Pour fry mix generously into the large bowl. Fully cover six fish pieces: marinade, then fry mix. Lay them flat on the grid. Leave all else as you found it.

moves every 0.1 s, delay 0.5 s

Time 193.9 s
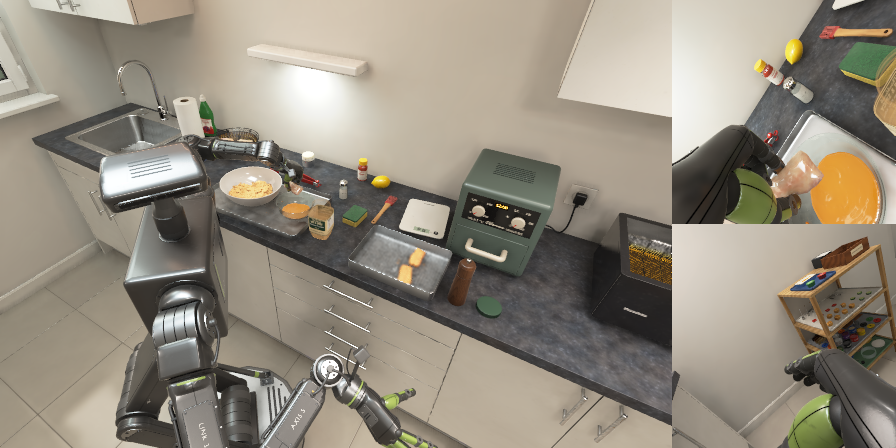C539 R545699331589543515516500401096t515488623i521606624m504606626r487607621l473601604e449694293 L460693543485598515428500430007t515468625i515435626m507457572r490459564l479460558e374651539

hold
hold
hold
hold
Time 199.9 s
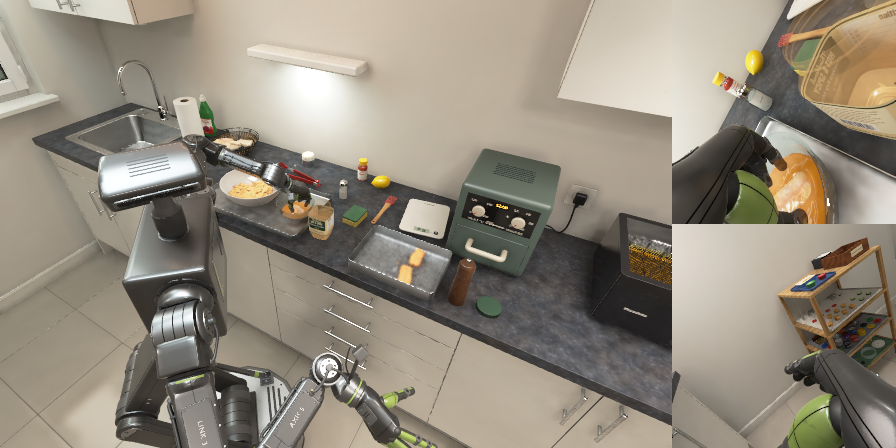C539 R544699332589543515516500401096t515488623i521606624m504606626r487607621l473601604e449694293 L466715539489598517416500445029t515484625i515423625m506457574r490459566l479460559e378652540

hold
hold
hold
L499499500
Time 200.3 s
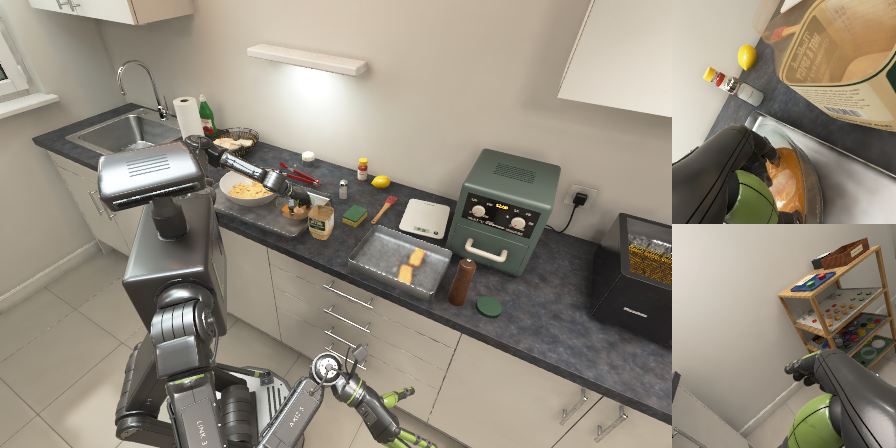C539 R544699332589542515516500401096t515488623i521606624m504606626r487607621l473601604e449694293 L466721539489598517416500445029t515484625i515423625m506457574r490459566l479460559e380652541

hold
hold
hold
hold
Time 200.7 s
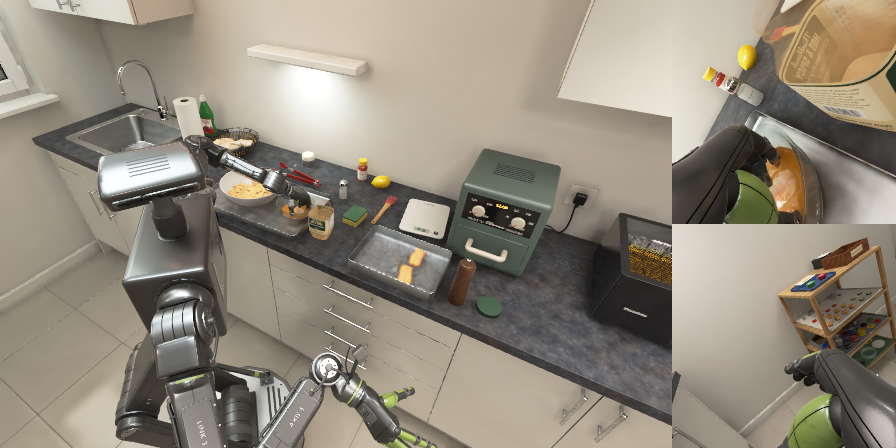C539 R544699332589542515516500401096t515488623i521606624m504606626r487607621l473601604e449694293 L466721539489598517416500445029t515484625i515423625m506457574r490459566l479460559e380652541

L499502500t500490499i500508500
L499505500t500487499i500512500
L500506500i500512500
L500506499t500496499i500503499r500500499
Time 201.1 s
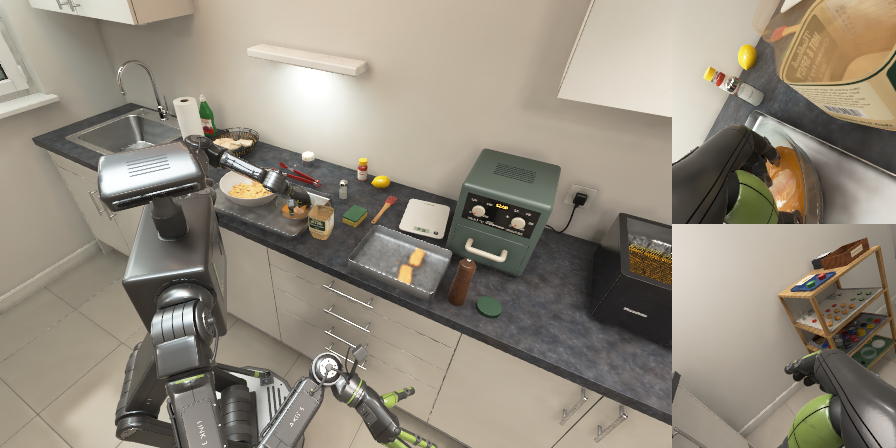C539 R544699332589542515516500401096t515488623i521606624m504606626r487607621l473601604e449694293 L466721539489598517416500445029t515484625i515423625m506457574r490459566l479460559e380652541

Lt501491498i501508498m500500498r500500497l500500499
L499506500t502486497i502513497m500500497l500500497
Lm500500497r500500497
Lm500500497r500500497
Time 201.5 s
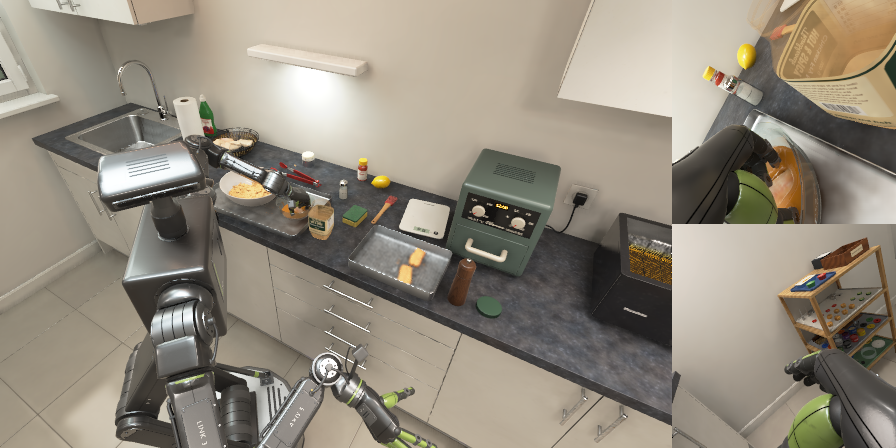C539 R544699332589542515516500401096t515488623i521606624m504606626r487607621l473601604e449694293 L465722539489598517416500445019t514477624i515429626m506457574r490459566l479460559e380652541

Lm500500497r500500497l501499498
Lm500500497r500500497l501499498
hold
Lt503491498m500500497r500500497l500500498
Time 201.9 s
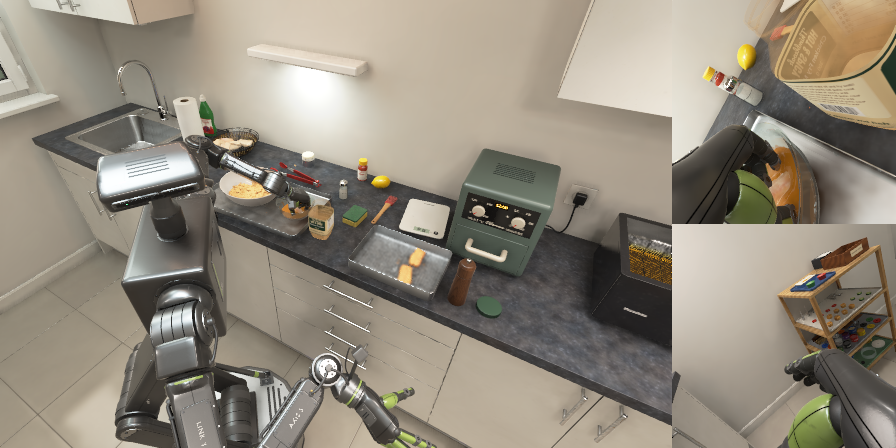C539 R544699332589542515516500401096t515488623i521606624m504606626r487607621l473601604e449694293 L466722539489598518416501445015t513474623i515432625m506457573r490459564l479460558e380652541

Lt502492499m500500497l500500498
L498498499t502494499i501507498m500500497r500499497l500500498
L498490499t502496500i501505499m500499497l500499498
L499483500t501498500i500502500l500499499
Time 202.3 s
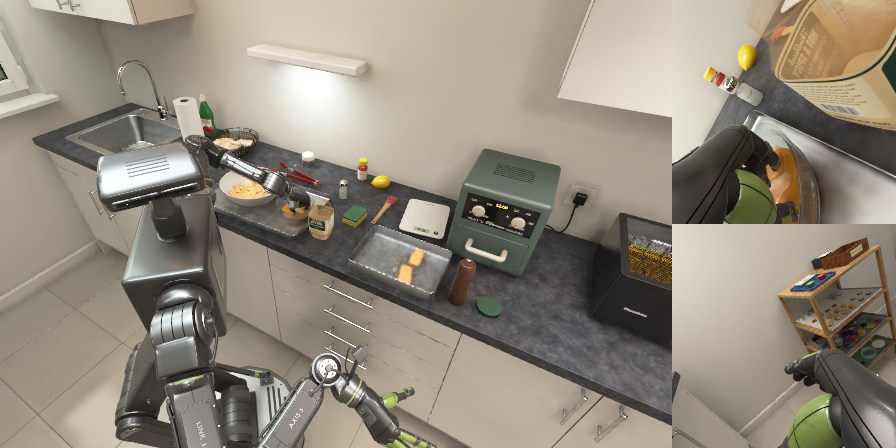C539 R544699332589542515516500401096t515488623i521606624m504606626r487607621l473601604e449694293 L466722539490598518416501445010t514471623i515434625m506457569r490459561l479460555e380652541

L497480500t500498500m500499501r499499501l500500501
L495478501m500500503r499500503l500501503
L495475503m500501504e489499497
L493474507498500499500t501496499m500501503r500500503l501501502e483501495
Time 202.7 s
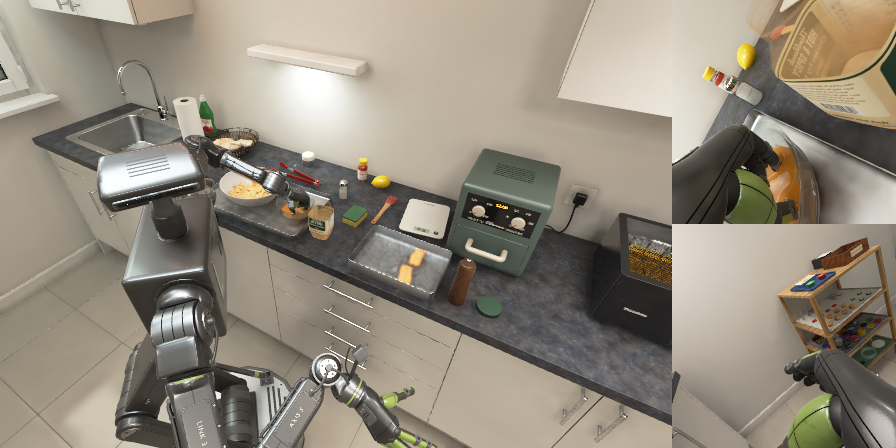C539 R544699332589542515516500401096t515488623i521606624m504606626r487607621l473601604e449694293 L465721539489598517416500445010t514470624i515434625m506457565r490459557l479459552e380652541

L490475510495500497500m500500503r500500502e478497491
L487482516492500495500l501500501
L485491521490500493500
L483496525489500492500
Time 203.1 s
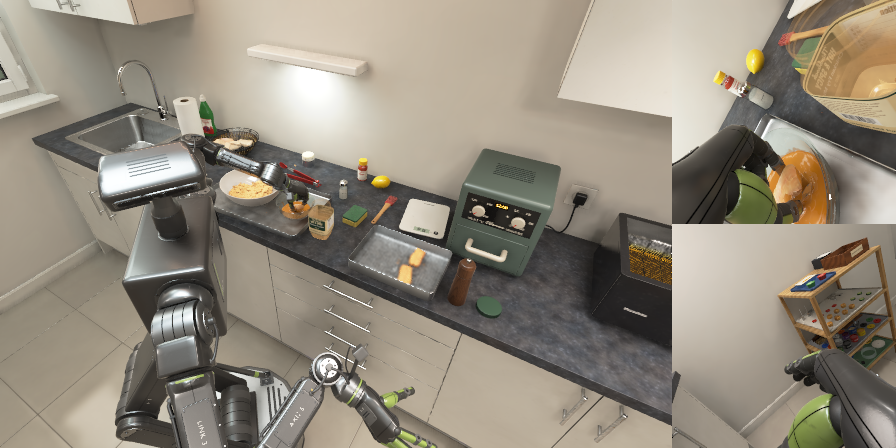C539 R544699332589542515516500401096t515488623i521606624m504606626r487607621l473601604e449694293 L464713540489598517416500445014t515473624i515432626m506456566r490459559l478459554e377651540

L483500526489500492500
L486504521491500493500
L490508515494500495500
L497511505499500499500
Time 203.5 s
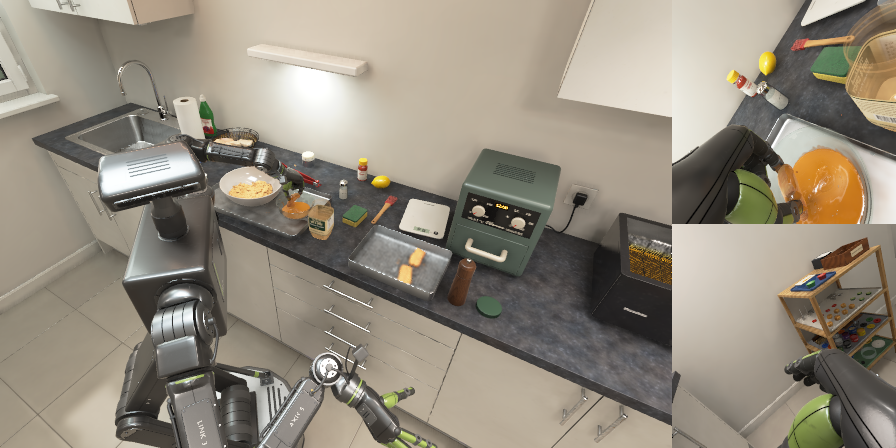C539 R544699332589543515516500401096t515488623i521606624m504606626r487607621l473601604e449694293 L460704545494599508416500445013t515473624i515432626m507456569r490459561l479460555e368650536

L502513497504500503500
L506515491508500506500
L507515489510500507500
L508515488511500508500
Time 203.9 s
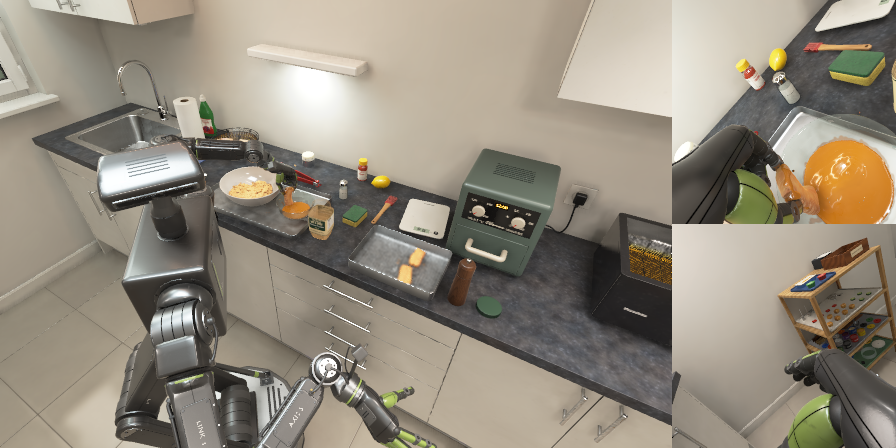C539 R544699332589542515516500401096t515488623i521606624m504606626r487607621l473601604e449694293 L454706555505600493416500445014t515473624i515432626m507456569r490459561l479460555e357647531

L507516488511499508500
L507515488509499506500
L508511489507500504500
L507509490504500503500
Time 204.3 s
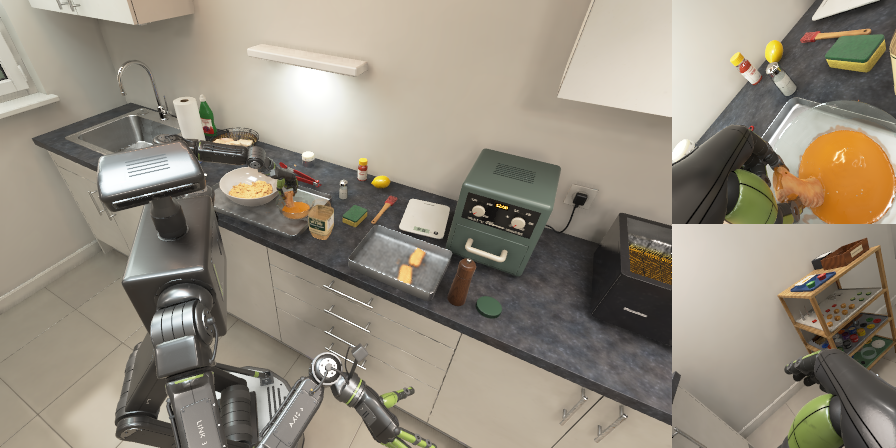C539 R544699332589542515516500401096t515488623i521606624m504606626r487607621l473601604e449694293 L454712554500600500416500445013t515473624i515432626m507456569r490459561l479460555e359647532

L505508491
L503505494
hold
hold
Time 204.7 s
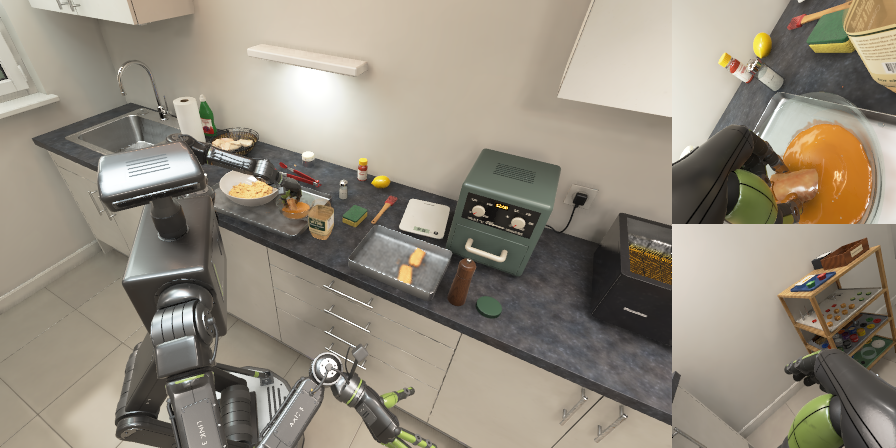C539 R544699332589543515516500401096t515488623i521606624m504606626r487607621l473601604e449694293 L457718549490598515417500445014t515473624i515432626m507456569r490459561l479460555e367649536

hold
hold
hold
hold
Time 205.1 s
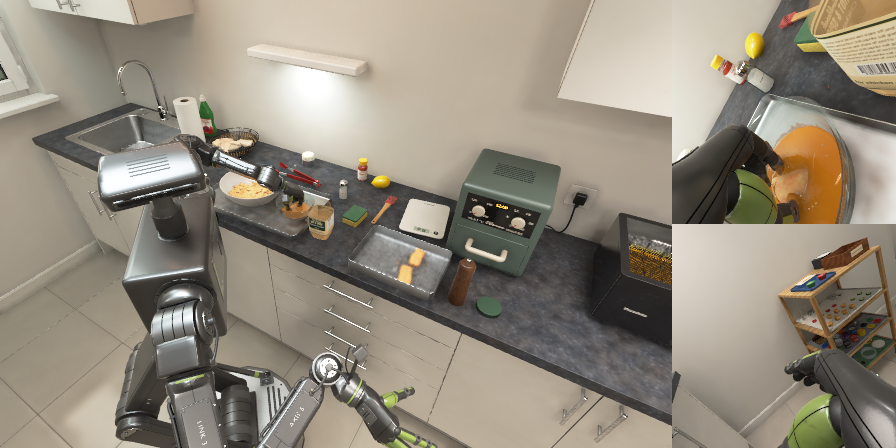C539 R544699332589542515516500401096t515488623i521606624m504606626r487607621l473601604e449694293 L459721546489598517417500445014t515473624i515432626m507456569r490459561l479460555e372650538

Lt500499500i501502500m500500501r500500501l500500501
Lt500505500i500496500m500500502r500501503l500501502
Lt500510500i500492500m500499503r500502503l500502503
Lt500510500i500492500m500500502r500501503
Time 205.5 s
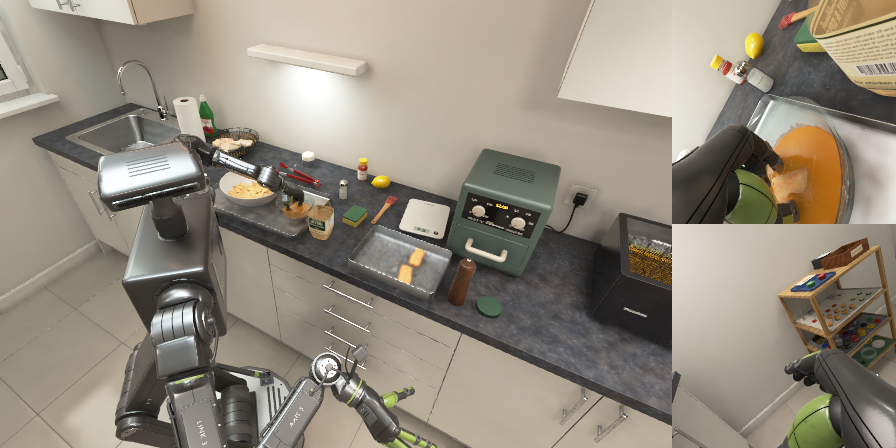C539 R544699332589542515516500401096t515488623i521606624m504606626r487607621l473601604e449694293 L459721546489598517417500445014t515473624i515432626m507456569r490459561l479460555e372650538

Li500493500m500500502r500500502l500500502
Li500497500m500501503
Lt500501500
hold
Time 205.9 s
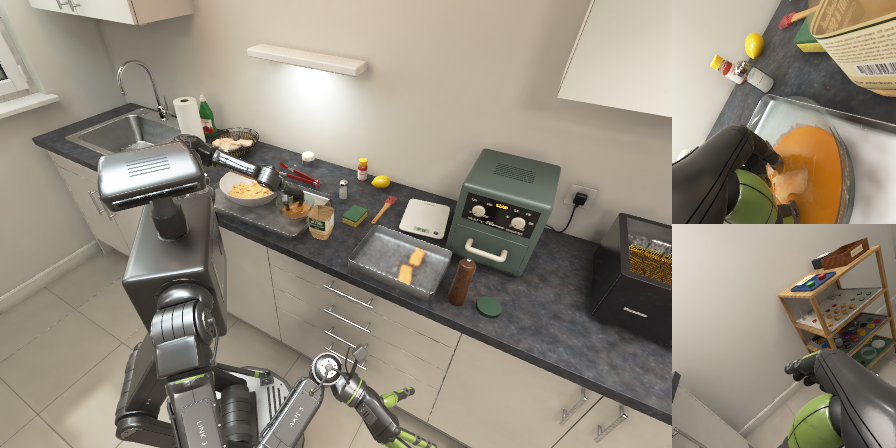C539 R544699332589542515516500401096t515488623i521606624m504606626r487607621l473601604e449694293 L459721546489598517417500445018t515476624i515430626m507456570r490459563l478460557e372650538

hold
L499498500
L499489500
L499479500
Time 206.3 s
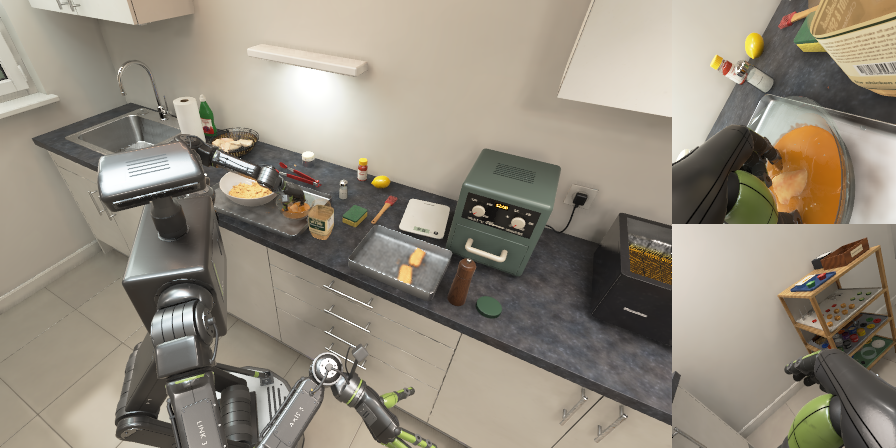C539 R544699332589542515516500401096t515488623i521606624m504606626r487607621l473601604e449694293 L459721546489598517417500445029t515484624i515422626m507456573r490460565l478461559e372650538

L498474502e491502497
L496474504e489501495
L497483503
hold
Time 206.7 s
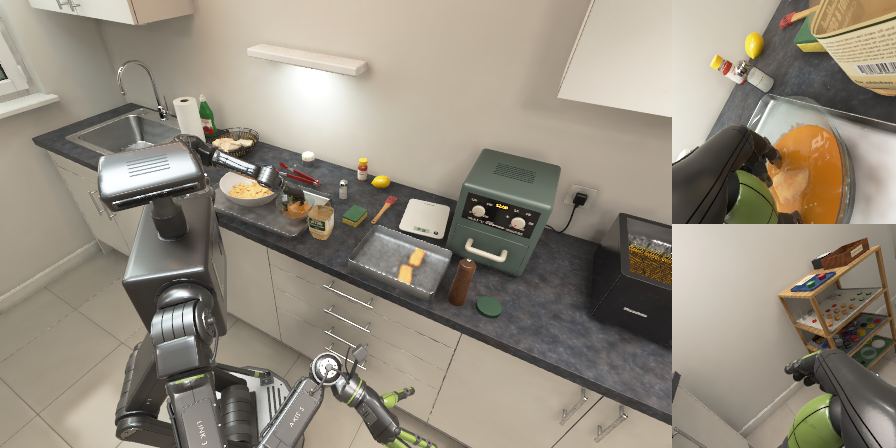C539 R544699332589542515516500401096t515488623i521606624m504606626r487607621l473601604e449694293 L459721546488598517417500445030t515484624i515422626m507457574r490460566l478461559e372650538

hold
L500500500
hold
hold
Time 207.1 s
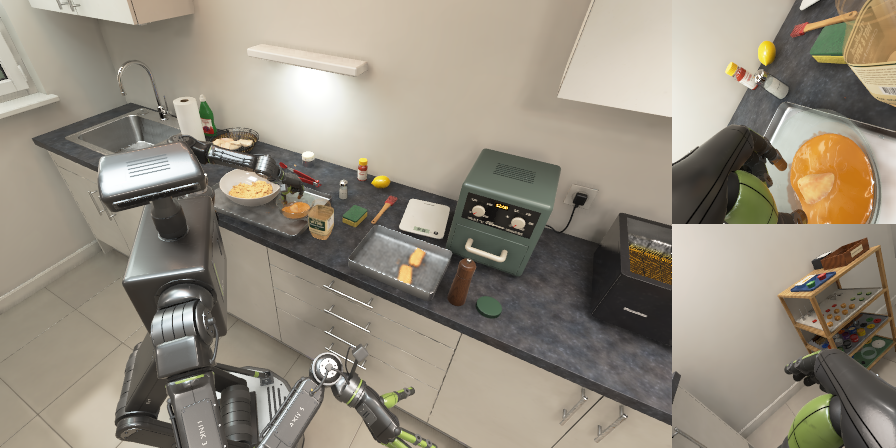C539 R544699332589543515516500401096t515488623i521606624m504606626r487607621l473601604e450694293 L458710548489598517417500445030t515484624i515422626m507457574r490460566l478461559e368650537

hold
hold
L506499491t500501500
L512501483
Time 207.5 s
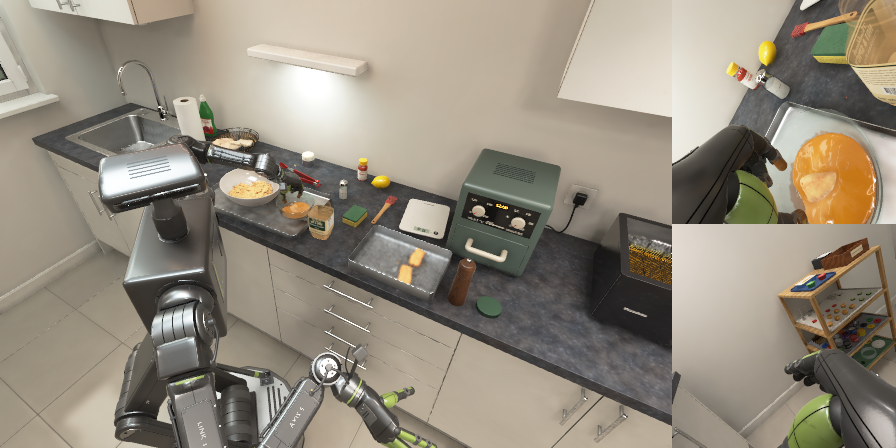C539 R544699332589542515516500401096t515488623i521606624m504606626r487607621l473601604e450694293 L458710548488598517417500445030t515484624i515422626m507457574r490460566l478461559e368650537

L511508485
L507515492
L502518496
L500518499
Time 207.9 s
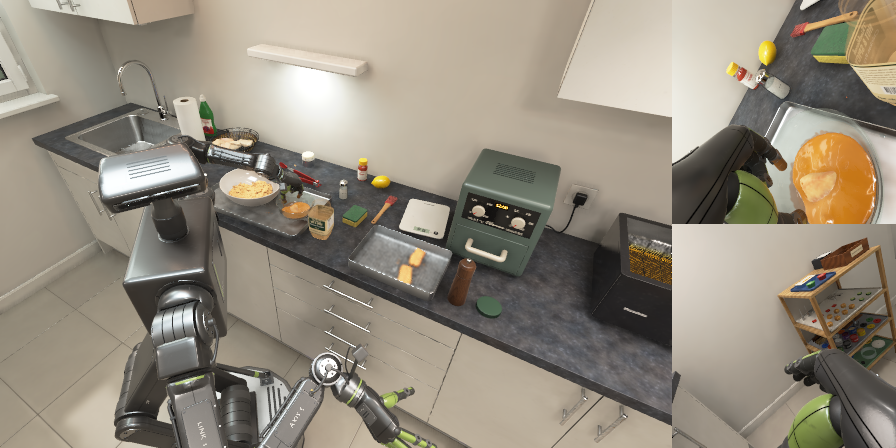C539 R544699332589542515516500401096t515488623i521606624m504606626r487607621l473601604e450694293 L458710548488598517417500445030t515484624i515422626m507457574r490460566l478461559e368650536

L500517500
L500515500
L499508500
L499502499
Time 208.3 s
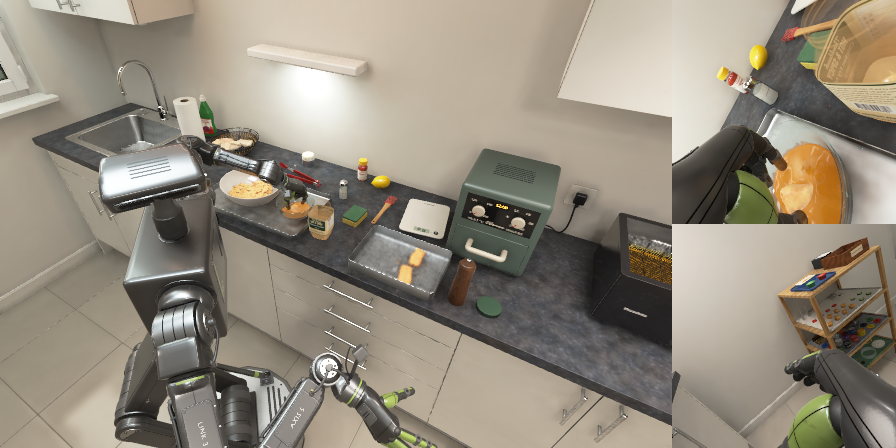C539 R544699332589543515516500401096t515488623i521606624m504606626r487607621l473601604e450694293 L462715542488598517417500445030t515485624i515422626m507457574r490460566l478461559e374652539

hold
hold
Li500499500
hold
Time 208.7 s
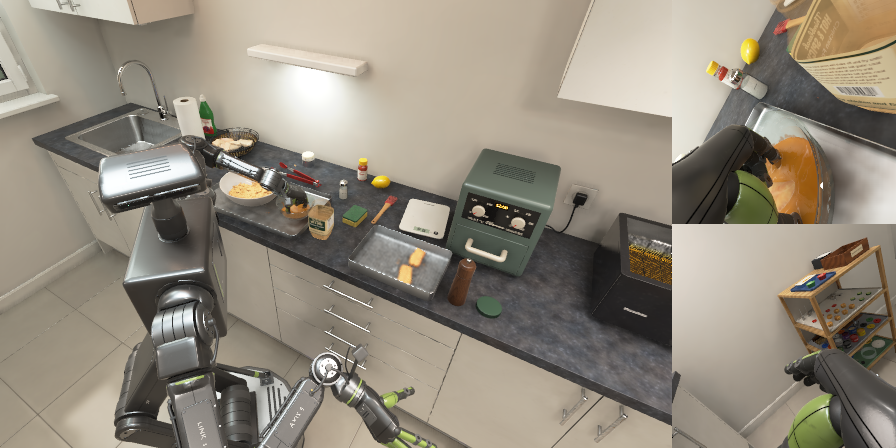C539 R544699332589542515516500401096t515488623i521606624m504606626r487607621l473601604e450694293 L462721542488598517417500445030t515485624i515422626m507457574r490460566l478461559e376652540

hold
Lt501500500
Li500500499
hold
